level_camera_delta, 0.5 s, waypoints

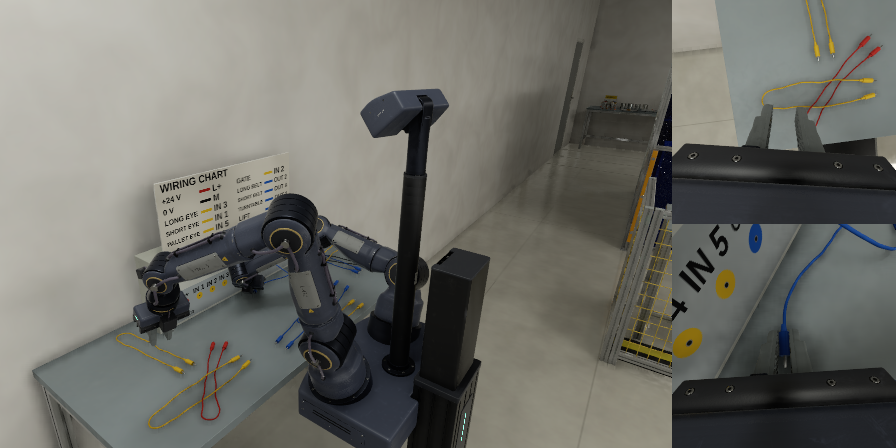R -299 861 1483, 10 71 70, 99 0 -14, 12. L -407 637 859, -26 93 27, 74 0 68, 26. Base. Camera 890, 1 37 93, 100 -2 0

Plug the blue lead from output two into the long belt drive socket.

R575483447499526500489 L500500500 B500500500
